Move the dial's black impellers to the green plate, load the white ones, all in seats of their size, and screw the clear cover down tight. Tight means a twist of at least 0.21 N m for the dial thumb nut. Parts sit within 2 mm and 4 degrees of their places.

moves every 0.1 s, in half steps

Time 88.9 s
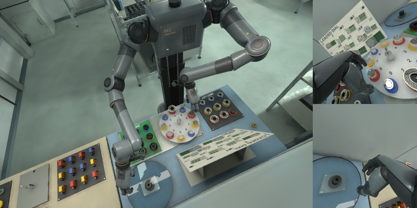C557 R441702268500600500482500402046t516516624i526577624m506578625r487540566e422648381 L529714379499600500461500592062t516493623i527414625m506414625r487460567e598624395

L604514486502472500500e567488541
L606516486500472498500
L606520486500472498500
L606522486500474500500
L604526486500478500500
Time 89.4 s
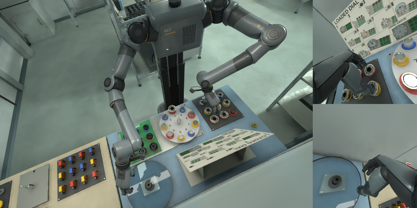C557 R441702268500600500482500402046t516516624i526577624m506578625r487540566e422648381 L558719375499600500438499579062t516493623i527414625m506414625r487460567e615620407

L600530488500482500500
L590534488500488498500
L574536491500492498500
L548532493
L524524496498498500500
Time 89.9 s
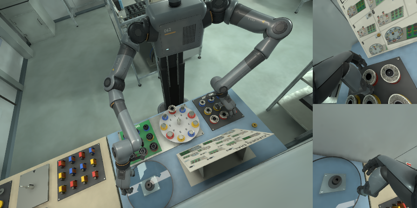C557 R441702268500600500482500402046t516516624i526577624m506578625r487540566e422648381 L580728372499600500430499572062t516493623i527414625m506414625r487460567e623619415

L510514500
L502504502500500500500
hold
hold
L498516500t500496500i500503500m500503500
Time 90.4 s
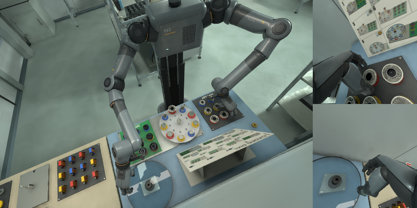C557 R441702268500600500482500402046t516516624i526577624m506578625r487540566e422648381 L581730372499600500430500571062t516493623i527414625m506414625r487460567e623620416

L498530500t500494500i499505500m500505500
L498524500m500505500
L500510500t500495500i500505500m500505500
Lt500496500i500505500m500505500
Lt500501500i500505500m500505500
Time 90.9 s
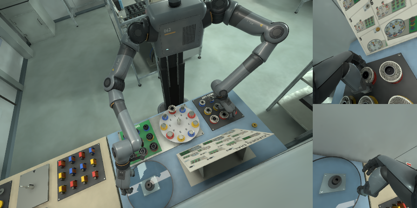C557 R441702268500600500482500402046t516516624i526577624m506578625r487540566e422648381 L581734372499600500430500571050t516487623i526421625m506421625r487460567e622623415

Lt501499500i500501500m500501500
Lt501492500i500502500m500502499r500500499
Lt501486499i500503500m500504499r500500497
L500498500t501485498i500505499m500505498
L500486500t500486498i499507499m500507498r500500497
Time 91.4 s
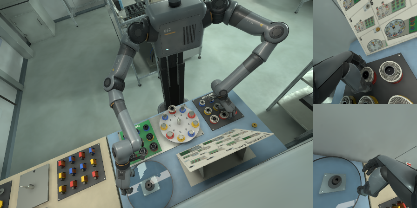C557 R441702268500600500482500402046t516516624i526577624m506578625r487540566e422648381 L581734372499600500430499571047t517485623i526421625m506421624r487460564e622623415

L496472500i499508499m500508498r500500497
L478454500m500508499r500500497
L456442501r500500497
L430444501
L408454502r500499497
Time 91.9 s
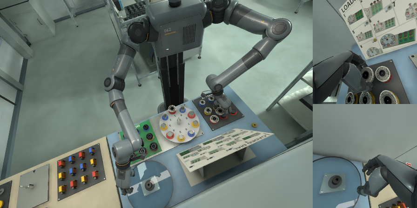C557 R441702268500600500482500402046t516516624i526577624m506578625r487540566e422648380 L569721373499600499430500571047t516485623i526422625m506421625r487460560e621618413

L398464502
L396472502
L394480502r500499498
L394488504
L398498504
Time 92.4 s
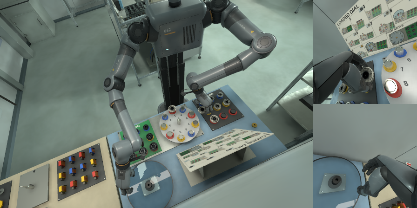C557 R441702268500600500482500402046t516516624i526577624m506578625r487540566e422648381 L540715373499600500430500571047t516485623i526422625m506421625r487458556e604625399

L408510504
L434526501
L460538501
L484536502
L498526502
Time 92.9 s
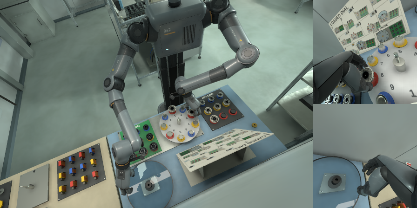C557 R441702268500600500482500402046t516516624i526577624m506578625r487540566e422648381 L527723374500600500430500571047t516485623i526422625m506421625r487458556e589634394

L502514500
hold
hold
hold
Lt501493500i500503500m500504500
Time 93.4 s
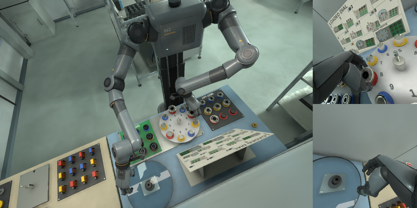C557 R441702268500600500482500402046t516516624i526577624m506578625r487540566e422648380 L527724374499600500430500571047t516485623i526422625m506421625r487458556e589635395

R502498500 L500502500500502500500t501500500i500500501m500501500
Lt500501500i500499500m500499500
Lt500501500i500498500m500498500
Lt500502500m500497500
Lt500502500i500497500m500497500
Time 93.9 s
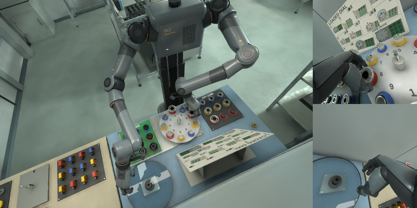C557 R441702268500600500482500402046t516516624i526577624m506578625r487540566e422648380 L527724374499600500431500572052t516488624i527420625m506419625r486458556e589635395

L502496500t500505500i501494500m500495500r500501504
L502492502500498500500r500501505
L500480502r500500506
L502468500r500501506
L522456494r500501505
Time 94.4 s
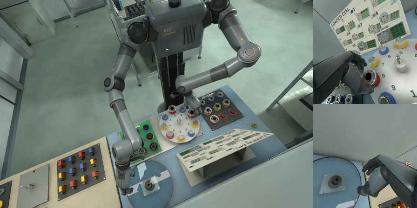C557 R441702268500600500482500402046t516516624i526577624m506578625r487540566e422648380 L528718374499600500430500571062t516492624i527414625m506414625r487459564e590633394

L548454489t501500500e552464511
L578476483
L600506478r500500501
L604528478
L598540478
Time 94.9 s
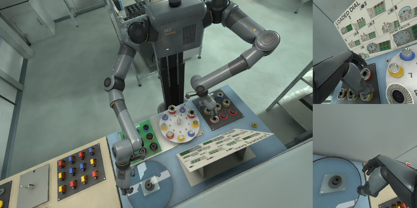C557 R442702268500600500482500402046t516516624i526577624m506578625r487540566e422648380 L552718368499600500430499571062t517493624i527414625m506414625r487460567e607624401

L584550481
L566554485
L540546491
L518534498
L504518498
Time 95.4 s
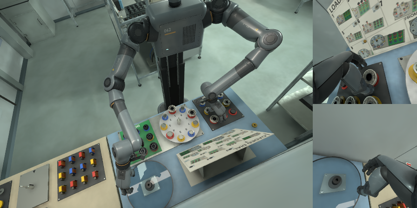C557 R441702268500600500482500402046t516516624i526577624m506578625r487540566e422648380 L564730365499600500430499571062t517493624i527414625m506414625r487460567e613626406

hold
hold
L500498502
L502502502t500497500i500502500m500503500
L500514500t500495500i500504500m500505500
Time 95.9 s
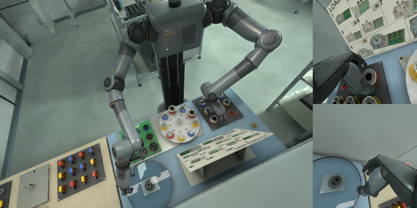C557 R441702268500600500482500402046t516516624i526577624m506578625r487540566e422648380 L564731365499600500430500571059t517491624i527415625m506416625r487460567e613626406

L498526500t500495500m500505500
L500522500t500495500i500504500m500505500
L500510500t500496500i500504500m500506500
Lt500496500i500505500m500506500
Lt500501500i500505500m500500499
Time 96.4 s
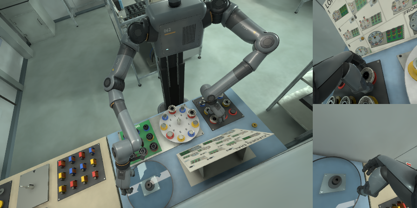C557 R441702268500600500482500402046t516516624i526577624m506578625r487540566e422648380 L564734365499600500430500571049t517487624i526421625m506422625r487460567e611629406

Li499505500
Lt500497500i500501500m500503499
Lt500491499i500503499m500506499r500500498
L500498502t501486499i500505499m500508499r500500497
L500488502t501485498i500506499
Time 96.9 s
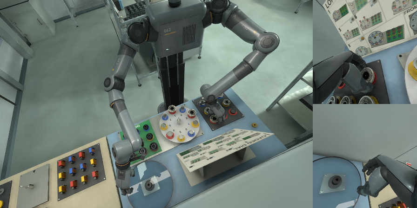C557 R441702268500600500482500402046t516516624i526577624m506578625r487540566e422648380 L564734365499600500430499571047t517487624i526423625m506423624r487460564e611629406

L496472498m500508498r500500497
L476458490i500506499r500500497
L452450483500502500500r500500497
L426452475502504500500r500500497
L409458468502506500500
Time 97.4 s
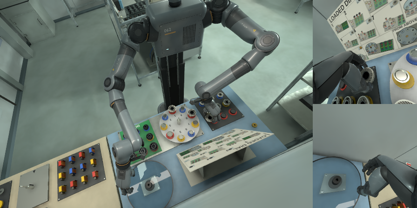C557 R441702268500600500482500402046t516516624i526577624m506578625r487540566e422648380 L552722361499600500431499573047t517486623i526423624m506423624r487460560e608625402

L401468466500506500500m500508499r500499497
L399474464500508500500e433514465
L399478466500508500500e429516469
L401482466500508500500r500499499e423514471
L399486466498510500500
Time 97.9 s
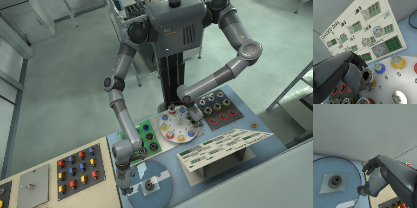C557 R441702268500600500482500402046t516516624i526577624m506578625r487540566e422648380 L524716351499600501437499578047t517486623i526423624m506423625r487458557e588628392

L397488464498510500500
L399494464500508500500
L399498466500506502500
L403504468498506502500
L413512470498506502500
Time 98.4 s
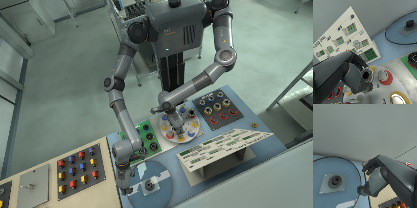C557 R441702268500600500482500402046t516516624i526577624m506578625r487540566e422648380 L496716342500600501442499582047t517486623i526423624m506423625r487458557e562631389

L438526477
L462536487498502500500
L484534494
L498526498
L504514498
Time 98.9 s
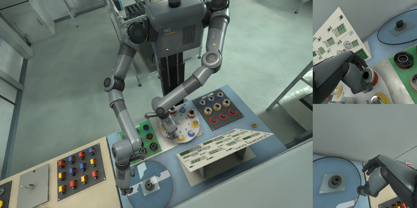C557 R441702268500600500482500402046t516516624i526577624m506578625r487540566e422648380 L489723339500600501443499582047t517486623i526423624m506423625r487458557e549636393

hold
hold
hold
L500502500500502500500t500493500i500503500m500504499
L502502500t501500500i500501500m500501500
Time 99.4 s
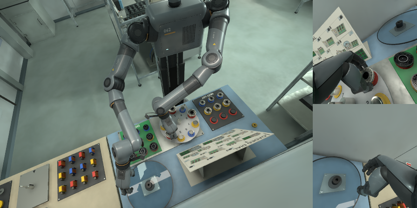C557 R441702268500600500482500402046t516516624i526577624m506578625r487540566e422648380 L489723339500600500444499583048t517487624i526423625m506423625r487458557e549636393

Lt500501500i500499500m500499500
Lt500501500i500498500m500498500
Lt499501500i500497500m500497500
Lt500502500i500497500m500497500
L500496500t500505500i501494500m500494500r500501504
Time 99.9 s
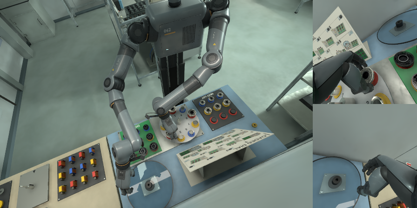C557 R441702268500600500482500402046t516516624i526577624m506578625r487540566e422648380 L489724339500600500444499583054t517489624i527419625m506419625r487458557e549636392

L500492500500498500500t500503500r500501505
L500482500r500501505e508498498
L502470502r500501505
L510452506r500501504
L522438514500498500500r500500503
